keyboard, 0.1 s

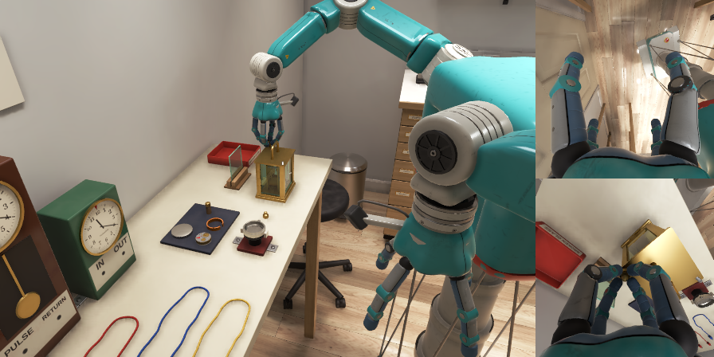R -14 464 1001, -1 100 0, -33 0 -95, 14, tips 0 -14 123, 14 0 123, 0 14 123, -14 0 123. L 176 370 322, 0 100 0, -40 0 92, 126, tips 0 73 123, 73 0 123, 0 -73 123, -73 0 123. Base. Camera 604, -2 51 86, 100 3 0

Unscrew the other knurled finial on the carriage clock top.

R> q1 x8
